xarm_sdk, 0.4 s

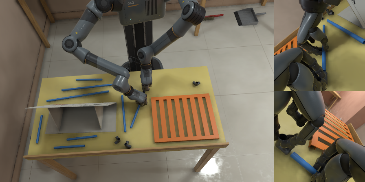R 537 -124 797, 3 0 -100, 48 88 1, 6, tips 17 31 124, 24 54 124, 6 54 125, -14 43 56. L 442 -77 817, -4 -2 -100, -99 12 3, 7, tips 16 -34 124, 24 -57 124, 6 -60 124, -14 -42 56. Base. Camera 1183 -211 2051, -50 6 -86, 22 97 -6
right.set_servo_cartesian([537.1, -123.9, 797.1, 179.3, 1.3, 151.6])
right.set_gripper_position(57)
right.move_thumb(17.0, 31.1, 124.3)
right.move_index(24.2, 54.4, 124.4)
right.move_middle(5.6, 53.6, 124.6)
right.move_ring(-13.6, 43.0, 56.3)
left.set_servo_cartesian([442.0, -77.4, 817.3, 178.1, -1.3, -96.7])
left.set_gripper_position(64)
left.move_thumb(16.2, -34.4, 123.9)
left.move_index(24.4, -56.6, 124.1)
left.move_middle(5.6, -59.6, 124.3)
left.move_ring(-13.5, -42.5, 56.2)
base.move(0.0, 0.0, 0.0)

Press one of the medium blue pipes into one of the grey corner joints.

right.set_servo_cartesian([539.3, -126.5, 794.0, 179.2, 1.4, 151.5])
right.set_gripper_position(0)
right.move_thumb(21.0, 54.9, 116.1)
right.move_index(23.2, 45.2, 120.8)
right.move_middle(5.6, 43.8, 119.8)
right.move_ring(-13.5, 43.1, 56.3)
left.set_servo_cartesian([442.9, -77.5, 816.3, 178.0, -1.3, -96.7])
left.set_gripper_position(0)
left.move_thumb(18.7, -54.0, 117.0)
left.move_index(24.4, -47.4, 120.6)
left.move_middle(5.6, -54.1, 122.4)
left.move_ring(-13.4, -42.2, 56.9)
